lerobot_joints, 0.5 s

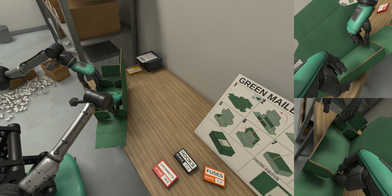R joints 36 31 -37 92 50 -62 -24, 549 -116 847, 13 -6 -99, 60 80 3, 0, tips 16 38 124, 24 51 124, 5 49 125, -11 43 56, -22 42 51. L joints 24 15 -23 105 32 -73 -4, 513 48 892, 5 -14 -99, -81 58 -12, 25, tips 15 -28 124, 21 -67 125, 4 -68 125, -13 -69 122, -27 -71 109. Torso joints 288. Base. Camera 419 -568 1394, 39 58 -72, 83 -56 1
{"right_j1.pos": 36.3, "right_j2.pos": 31.2, "right_j3.pos": -37.0, "right_j4.pos": 92.0, "right_j5.pos": 50.2, "right_j6.pos": -61.9, "right_j7.pos": -24.4, "right_grip.pos": 0, "right_thumb_x.pos": 15.7, "right_thumb_y.pos": 37.9, "right_thumb_z.pos": 124.0, "right_index_x.pos": 24.3, "right_index_y.pos": 50.6, "right_index_z.pos": 123.9, "right_middle_x.pos": 5.2, "right_middle_y.pos": 49.3, "right_middle_z.pos": 125.4, "right_ring_x.pos": -10.5, "right_ring_y.pos": 42.9, "right_ring_z.pos": 56.1, "right_little_x.pos": -22.1, "right_little_y.pos": 41.7, "right_little_z.pos": 50.6, "left_j1.pos": 24.0, "left_j2.pos": 14.9, "left_j3.pos": -23.1, "left_j4.pos": 105.4, "left_j5.pos": 31.8, "left_j6.pos": -72.9, "left_j7.pos": -4.5, "left_grip.pos": 26, "left_thumb_x.pos": 14.9, "left_thumb_y.pos": -28.2, "left_thumb_z.pos": 124.0, "left_index_x.pos": 20.6, "left_index_y.pos": -67.0, "left_index_z.pos": 125.3, "left_middle_x.pos": 4.1, "left_middle_y.pos": -68.5, "left_middle_z.pos": 125.1, "left_ring_x.pos": -12.7, "left_ring_y.pos": -68.7, "left_ring_z.pos": 121.7, "left_little_x.pos": -27.5, "left_little_y.pos": -71.1, "left_little_z.pos": 109.0, "t1.pos": 288.4, "forward.pos": 0.0, "left.pos": 0.0, "turn_left.pos": 0.0}

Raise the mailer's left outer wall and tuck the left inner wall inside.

{"right_j1.pos": 36.4, "right_j2.pos": 31.0, "right_j3.pos": -37.1, "right_j4.pos": 91.6, "right_j5.pos": 50.6, "right_j6.pos": -61.9, "right_j7.pos": -24.8, "right_grip.pos": 0, "right_thumb_x.pos": 16.5, "right_thumb_y.pos": 67.4, "right_thumb_z.pos": 109.9, "right_index_x.pos": 19.6, "right_index_y.pos": 36.1, "right_index_z.pos": 117.0, "right_middle_x.pos": 5.0, "right_middle_y.pos": 38.9, "right_middle_z.pos": 119.9, "right_ring_x.pos": -10.3, "right_ring_y.pos": 42.7, "right_ring_z.pos": 56.0, "right_little_x.pos": -21.4, "right_little_y.pos": 40.9, "right_little_z.pos": 51.1, "left_j1.pos": 32.8, "left_j2.pos": 13.3, "left_j3.pos": -27.6, "left_j4.pos": 91.9, "left_j5.pos": 31.3, "left_j6.pos": -76.8, "left_j7.pos": 3.4, "left_grip.pos": 29, "left_thumb_x.pos": 14.7, "left_thumb_y.pos": -25.1, "left_thumb_z.pos": 124.7, "left_index_x.pos": 20.6, "left_index_y.pos": -67.7, "left_index_z.pos": 125.4, "left_middle_x.pos": 4.1, "left_middle_y.pos": -68.2, "left_middle_z.pos": 124.4, "left_ring_x.pos": -12.7, "left_ring_y.pos": -69.1, "left_ring_z.pos": 121.7, "left_little_x.pos": -27.4, "left_little_y.pos": -71.6, "left_little_z.pos": 109.0, "t1.pos": 288.2, "forward.pos": 0.0, "left.pos": 0.1, "turn_left.pos": 0.0}
